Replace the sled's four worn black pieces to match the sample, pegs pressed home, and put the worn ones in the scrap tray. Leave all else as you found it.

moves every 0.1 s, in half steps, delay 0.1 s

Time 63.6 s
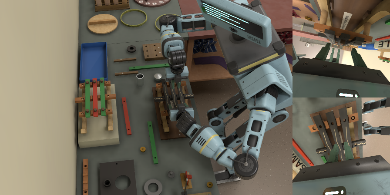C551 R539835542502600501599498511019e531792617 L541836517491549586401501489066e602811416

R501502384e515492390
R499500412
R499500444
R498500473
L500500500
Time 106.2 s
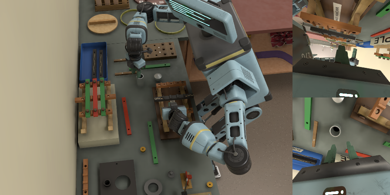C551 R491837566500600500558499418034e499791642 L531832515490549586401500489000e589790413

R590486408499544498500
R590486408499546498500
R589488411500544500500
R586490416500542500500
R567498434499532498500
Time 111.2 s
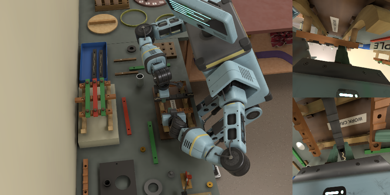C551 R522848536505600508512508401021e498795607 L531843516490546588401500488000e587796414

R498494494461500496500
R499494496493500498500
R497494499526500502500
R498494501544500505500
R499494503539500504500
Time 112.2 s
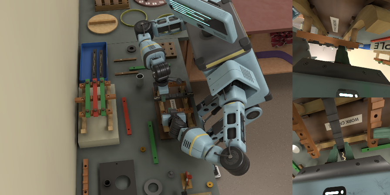C551 R522847536507599491512490401021e497797615 L531843516490546588401500489000e587795414

R497494499527500504500
R498494501544500505500
R499494503539500504500
R498494501507500502500
R497492499476500497500
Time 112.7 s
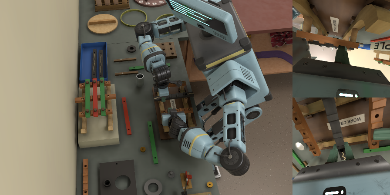C551 R522847536505599513512513401021e498793603 L531843516490546588401500489000e587795414

R497488499476500497500
R497486499
R499492496
hold
hold
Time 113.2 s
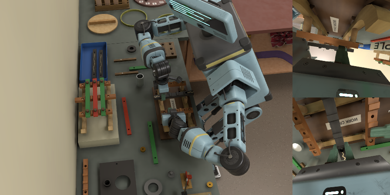C551 R522844536506600500512500401021e497794609 L531843516490546588401500489000e587795414

hold
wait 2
R489502497
R480504496
R484508497
R495512497
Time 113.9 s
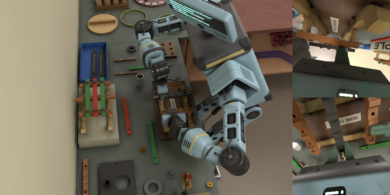C551 R519845535506600500512500401021e497794609 L531843516490546588401500489000e587795414

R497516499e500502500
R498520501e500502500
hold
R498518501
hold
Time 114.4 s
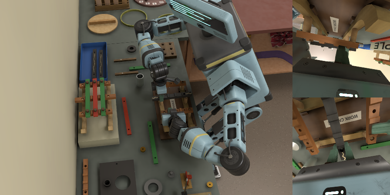C551 R519846535506600500512499401021e497793609 L531843516490546588401500489000e587795414

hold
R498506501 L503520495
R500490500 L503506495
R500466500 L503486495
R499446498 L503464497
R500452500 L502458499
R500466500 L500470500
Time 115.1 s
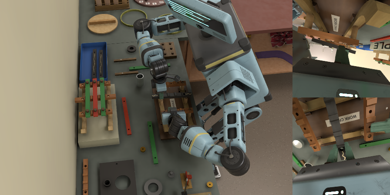C551 R519838535506600500512500401022e497789609 L532838515491549587401501489000e588792413

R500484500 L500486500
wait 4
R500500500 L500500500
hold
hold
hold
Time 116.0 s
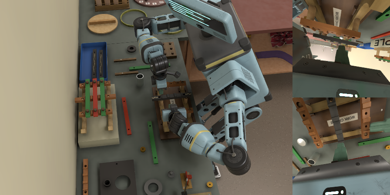C551 R519835535506600500512500401000e496788609 L532835515491550586401501489000e588791413

hold
R500502500500500506534
R500504500499500511500
R502504499498500507500
R500504500
R500512500
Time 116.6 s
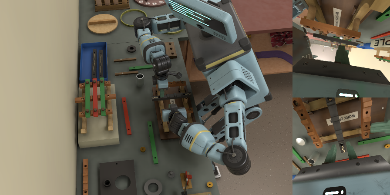C551 R519835535501600500512500401034e496787608 L532835515491550586401501489000e588791413

R500524500
R500532500
R500536500
R500534500
R500528500
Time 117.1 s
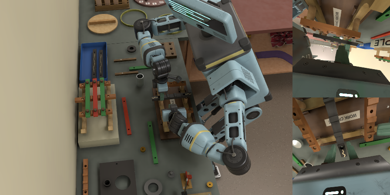C551 R519843535501600500512500401034e497792609 L532835515491550586401501489000e588791413

R500516500
R500504500500500500466
R500500500
hold
hold
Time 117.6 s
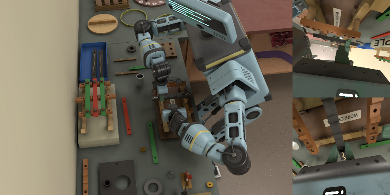C551 R519846535501600500512500401022e497793609 L532835515491550586401501489000e588791413

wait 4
R503500501
hold
hold
hold
R500490500
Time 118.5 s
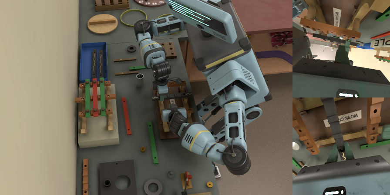C551 R519846535501600500512500401021e497793609 L532835515491550586401501489000e588791413

R500480500
R500466500
R502456499
R500460500
R500474500
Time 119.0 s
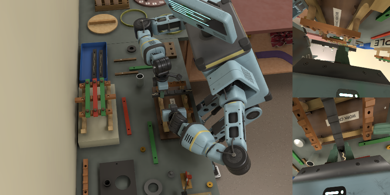C551 R519836535501600500512500401021e497789608 L532835515491550586401501489000e588791413

R500488500
R500496500
hold
hold
B500502500
B502508500
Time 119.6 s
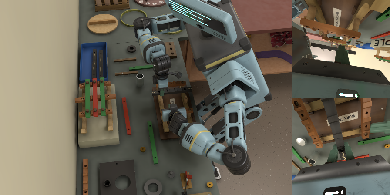C551 R519835535501600500512500401021e497788608 L532835515491550586401501489000e588791413

B503515500
B504517500
B503513501
hold
B500501500
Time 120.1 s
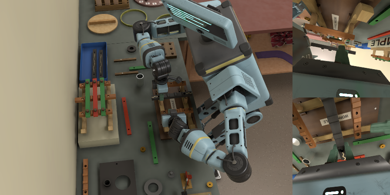C551 R519835528501600500512500401021e496788601 L531835507491550586401501489000e588791406

hold
B500502500
B501504500
B501505500
B501505500
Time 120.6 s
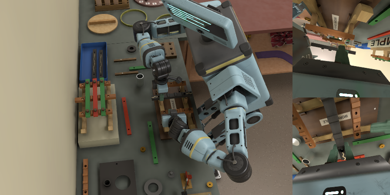C551 R519835527501600500512500401021e496788600 L531835507491550586401501489000e588791405

B501505500
B501506500
B502508500
B502508500
B502508500
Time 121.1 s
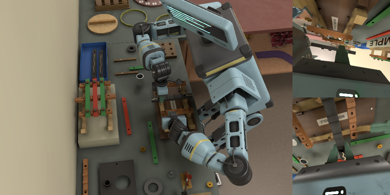C551 R518835523501600500512500401021e495788596 L531835503491550586401501489000e587791401

B502509500
B502510500
B502510501
B502510501
B502510500
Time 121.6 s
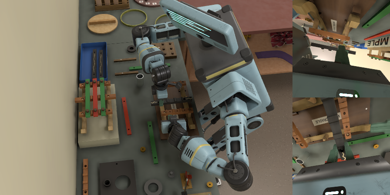C551 R518835518501600500512500401021e495788590 L530835498491550586401501489000e587791395

B502510500
B502510500
B502510500
B502510500
B502510500
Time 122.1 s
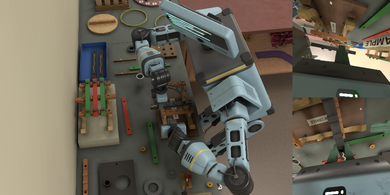C551 R517835512501600500512500401021e494788585 L530835492491550586401501489000e587791390

B502510500
B502510500
B502509501
B502508501
B502508500
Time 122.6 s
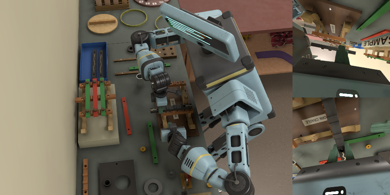C551 R517835507501600500512500401021e494788579 L529835486491550586401501489000e586791384

B502508500
B501507500
B501506500
B501505500
B501504500
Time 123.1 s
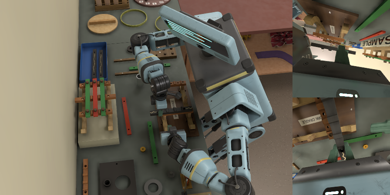C551 R517835503501600500512500401021e493788576 L529835483491550586401501489000e586791381

B501503500
B500502500
B500502500
hold
hold
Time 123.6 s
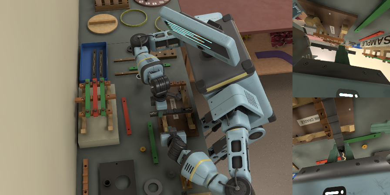C551 R516835502501600500512500401021e493788574 L529835482491550586401501489000e586791379

hold
hold
hold
hold
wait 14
R500482500 L488492495487500498533
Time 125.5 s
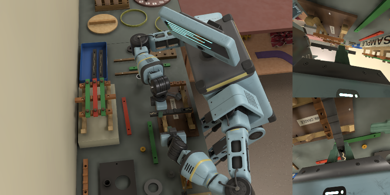C551 R516835502501600500512500401021e493788574 L529835482491550586401501489000e586791379

R496462506500498500500 L474482492472502497500
R478446528500488500500 L457472484452502494500
R456444554500478500500 L442466477439500492500
R437462577500468500500e495454590 L422468466435498494500
R422488592500462500500e501468607 L409472458435500494500
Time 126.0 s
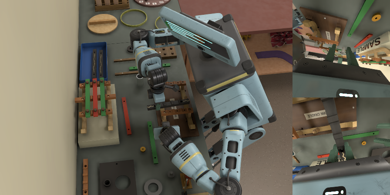C551 R510823510501600499524499403021e492780587 L518829477494579561401501490033e564794384

R418498598500460500500e508494611 L400480450437500493500e366480560
R419502600501458497500 L392488446439500492500e382470563
R419500600502456499500 L389492443451500497500e411468556
R419500600501458502500 L387498444463500503500
R420498597501458502500 L387504442478500509500
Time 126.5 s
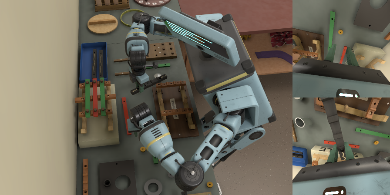C551 R487823537501600499560498420021e497780615 L489825463498599512401499489033e536788399

R420500597502458499500 L387510442487500513500
R418502598502456499500 L386514440490500514500
R419500600500456500500 L387516442492500513500
R419500600500458500500e524494543 L394526444492500513500
R419500600501458502500e522492535 L400542444492500515500
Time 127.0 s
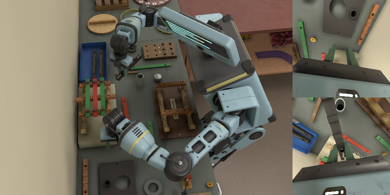C551 R467823562502600499584498446021e503782628 L461827449488599502401488489033e530788405

R418498598501456502500e513494521 L412558448496502514500
R418500598501456502500e506496511 L426570452497502509500
R418502598501458502500e504496505 L437580459499500509500
R420506597501458502500 L447584465499500509500
R427532587501460502500 L462568472498502507500
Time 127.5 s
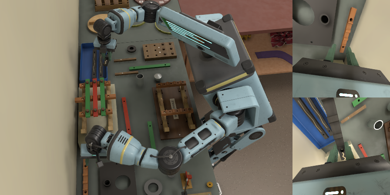C551 R443823593501600499599499487021e506780633 L436844435478597498403477489033e522794415

R439564570502466499500 L477548480499502504500
R462592544503480501500 L488526489
R484606516501492502500
R496590501
R499560498
